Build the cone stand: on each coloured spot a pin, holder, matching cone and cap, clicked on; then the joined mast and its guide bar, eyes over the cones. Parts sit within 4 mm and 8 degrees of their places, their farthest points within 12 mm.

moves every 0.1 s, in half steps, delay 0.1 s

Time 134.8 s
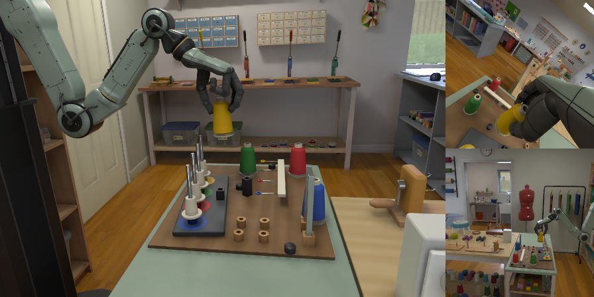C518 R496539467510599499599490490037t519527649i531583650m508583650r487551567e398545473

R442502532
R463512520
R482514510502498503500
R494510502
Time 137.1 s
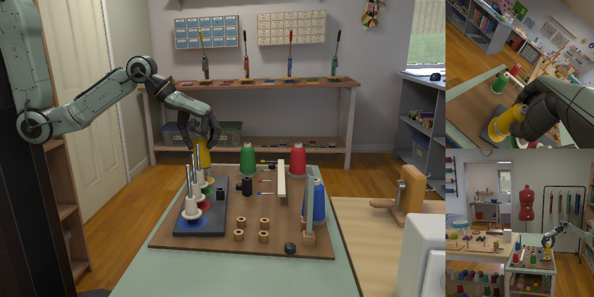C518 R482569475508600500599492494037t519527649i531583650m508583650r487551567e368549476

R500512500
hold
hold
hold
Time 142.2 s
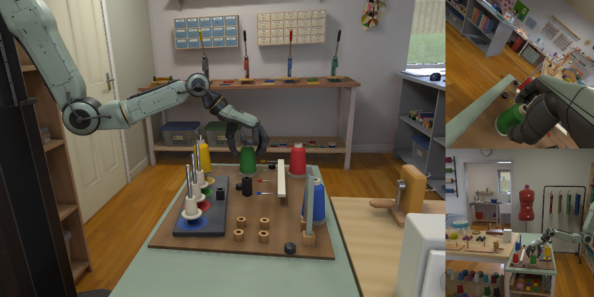C518 R517582495509600499599491494055t519519649i531593650m508593650r487549580e398545480

Ri500493500m500495500
Rt500505500i500493500m500495500
Rt500504500i500493500m500495500
Rt500504500i500493500m500495500
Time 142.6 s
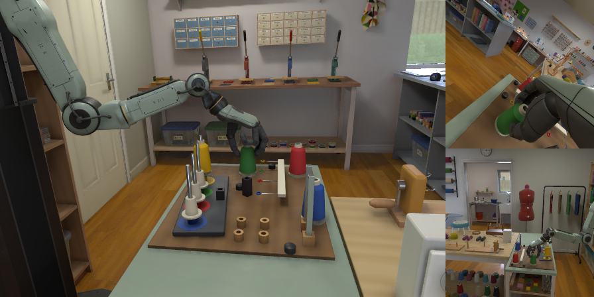C518 R517582495509600499599491494041t520525649i531585651m508586650r487549580e398545480

Rt500499500i500499500m500495500
Ri499499499m500494500
Rt500503500i499495499m500499500
Rt500509499i499493499m500499499r500500499
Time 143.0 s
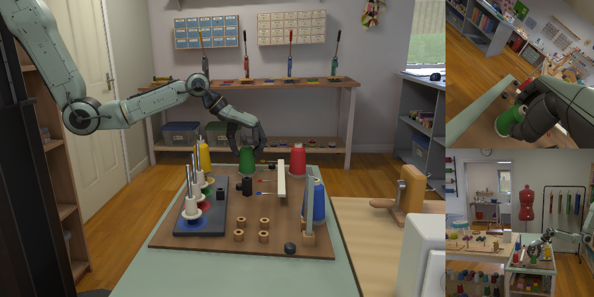C518 R517582495509600499599491494040t519523649i531583650m508581650r487549580e398545480

Rt501513498i500493499m500499499r500500496
Rm500497499
Rr500500496
Ri499493498r500500497
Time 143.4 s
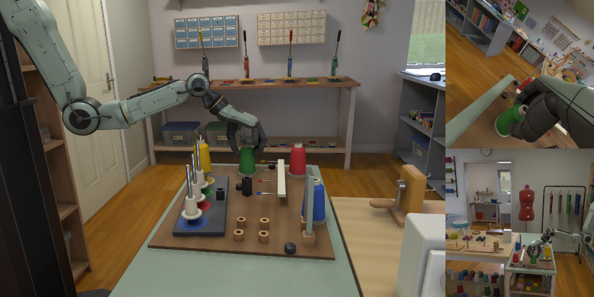C518 R517582495509600499599491494037t519525649i532582651m509582650r487549576e398545480

Rr500500497
Rm499496498r500500497
Rt502512498r500501497
R499490498i499492499r500501497
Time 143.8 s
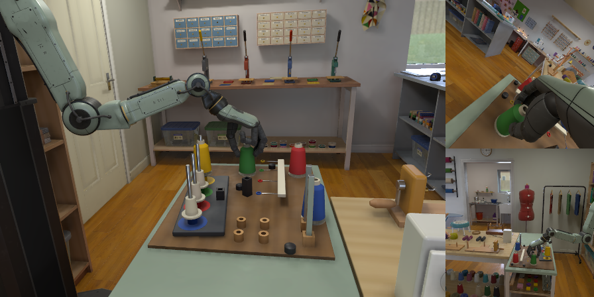C518 R517582495509600499599491494037t519525649i532582650m508582650r487549573e398545480

R499474498r500501497
R494448495r500501497
R485424486t502513498i498492498
R474412472t502514498i498491498m500496499r500501498
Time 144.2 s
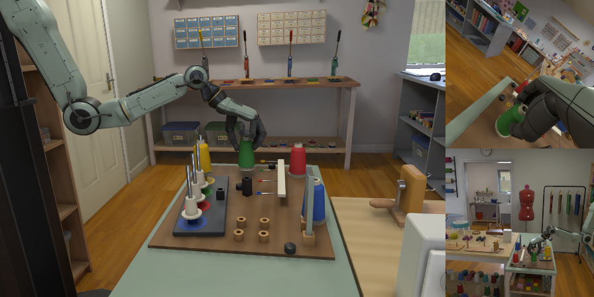C518 R516575494509600499599491494037t519525649i532582651m508581649r487550569e399545480

R459414455t502514497r500501499
R447426444
R440436434
R435442430
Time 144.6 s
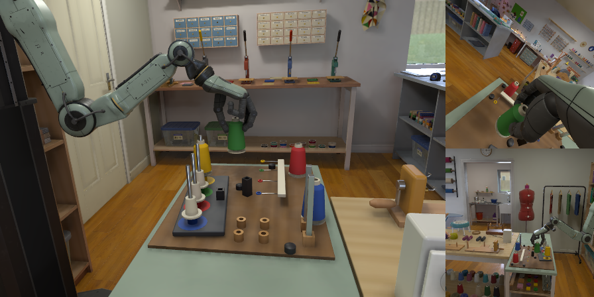C518 R507557484510600499599490494037t519526649i531582651m508581650r487551567e397545477

R435444430
R435444430
R435444430
R436448432
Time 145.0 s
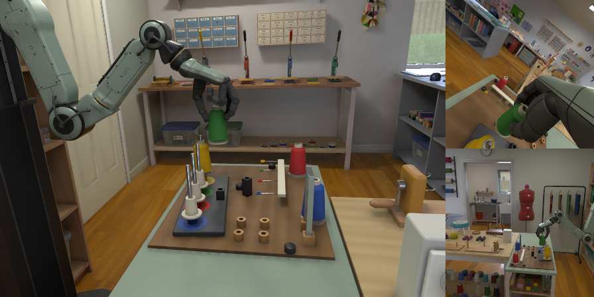C518 R493545468510599500599490494037t519526649i531582651m508581650r487551567e393546473

R441454436
R453474450
R471504469
R487520485499500503500
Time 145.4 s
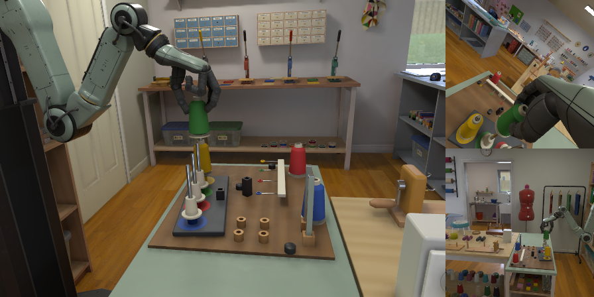C518 R482537456510599499599490494037t519526649i531582651m508581650r487551567e391546470

R497516495
R499508498
hold
hold
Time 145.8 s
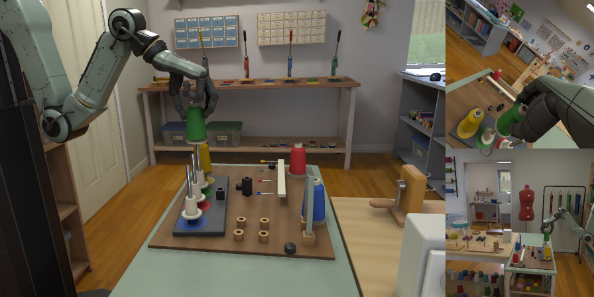C518 R481541455509600499599491495037t519526649i531582651m508581650r487551567e388547470

hold
R500500500
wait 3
R499514503
R499532506502500499500
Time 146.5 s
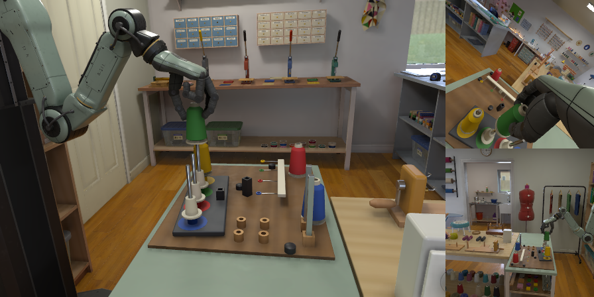C518 R481541455509600499599491494037t519526649i531582651m508581650r487551567e388547470

R499552503
R498568501
R500578500
R500578500t501513498
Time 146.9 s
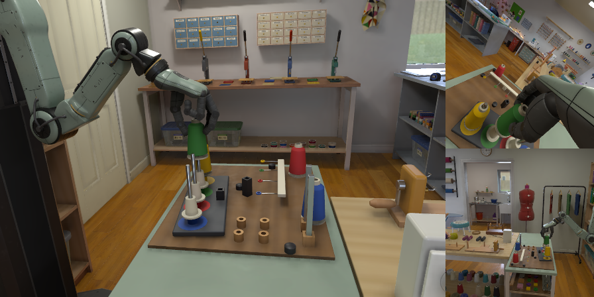C518 R481554456509600500599491495037t519526649i531582651m508581650r487551567e380548472

R500568500
R498556501
R498542501
R499530498
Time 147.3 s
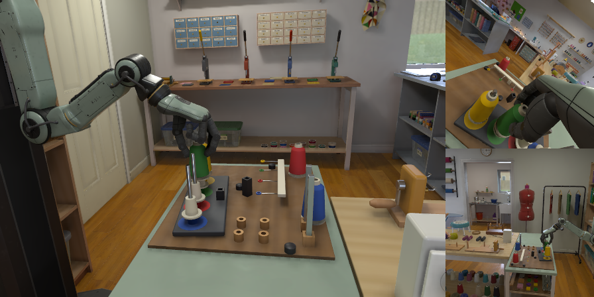C518 R481568456509600500599491494037t519525649i531582651m508581650r487551567e371549475

R499520498
R500512500
hold
R500500500
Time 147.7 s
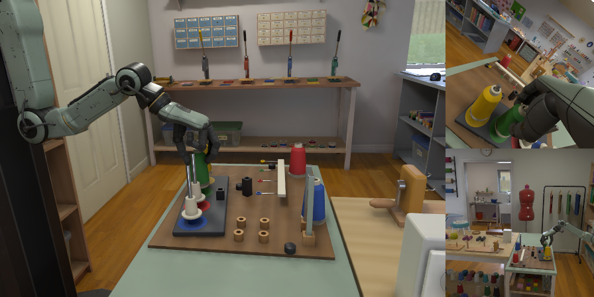C518 R481572456509600500599491494037t519525649i531582651m508581650r487551567e369549476

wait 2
R500500500t501507499i500495499m500498500
Rt499500500i500499500m500499500
Rt500499500i500501500m500501500
hold
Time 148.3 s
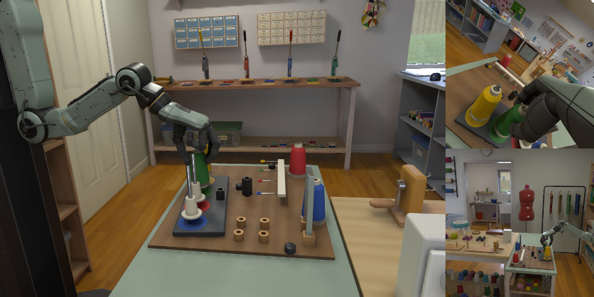C518 R481572456509600500599491494039t518524649i531582651m508582650r487551567e369549476

Rt501500500i500502500m500502500
Rt500499500
Rt500495500i499505500m500505500r500500501
Rt501493500i499510499m500508500r500498506
Rm500508500r500499506
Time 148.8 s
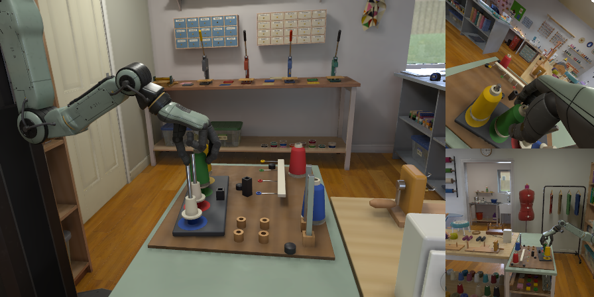C518 R481572456509600500599491494043t518522649i531585651m508584650r487551568e369549476

Rt501498500r500499506
Rt500501500i500501500r500499506
Rt500502500m500501500r500499505
R500490500r500499504
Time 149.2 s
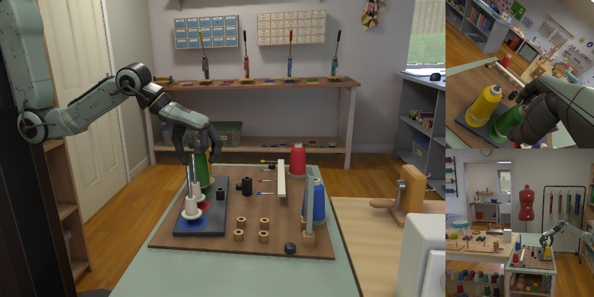C518 R481572456509600500599491494056t519518649i530594650m508592650r487550575e369549476

R500474500
R500450500
R500424500r500500501
R509408503
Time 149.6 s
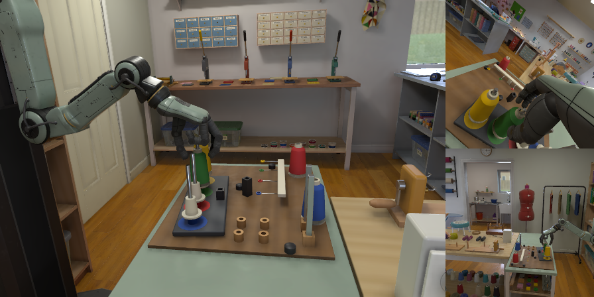C518 R481566456510600500599490494055t519519649i530593650m508593650r487549579e371549475

R526404509
R548422520
R575450531
R591484537
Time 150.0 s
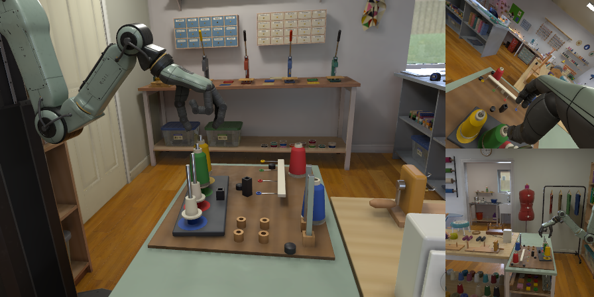C518 R486547458510600500599490494055t519519649i530593650m508593650r487549580e386547471

R595510539
R593526540500500500500
R592532539
R594534538
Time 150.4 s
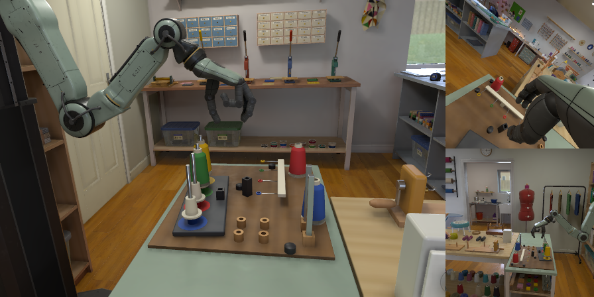C518 R507547467508600500600492494055t519519649i530593650m508593650r487549580e403543472

R594536538
R594536538
R592534539
R592534539
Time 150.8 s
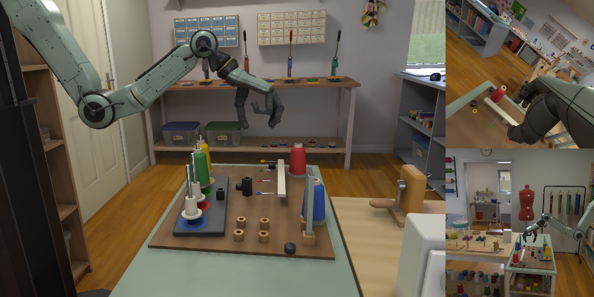C518 R527555476508600500600492494055t519519649i530593650m508593650r487549580e415538474

R594536538
R588534537
R581530534
R561528526
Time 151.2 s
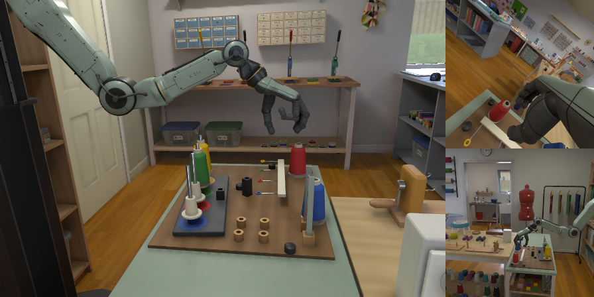C518 R547562484508600500600492494055t519519649i530593650m508593650r487549580e429530478

R539528514
R519526506
R506518501
R499508498
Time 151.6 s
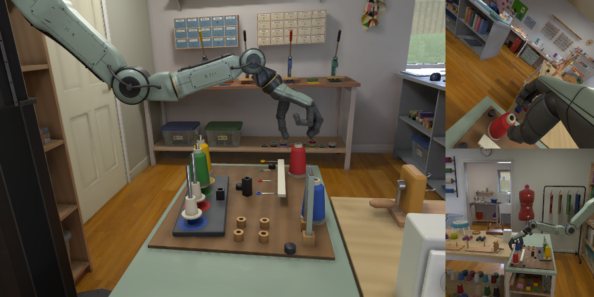C518 R557568489508600500600492494055t519519649i530593650m508593650r487549580e437524480

R497504499
R500502500
hold
hold
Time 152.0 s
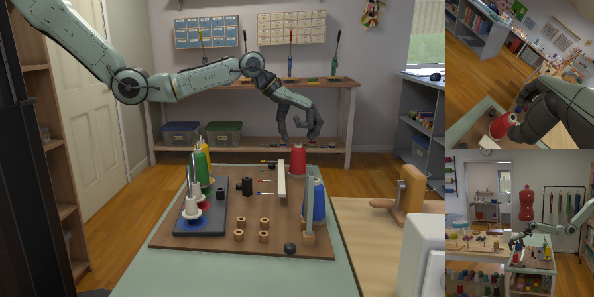C518 R557569489509600500599491494055t519519649i530593650m508593650r487549580e436525480

hold
R499512498
R500528500
R500540500498500501500
R500544500
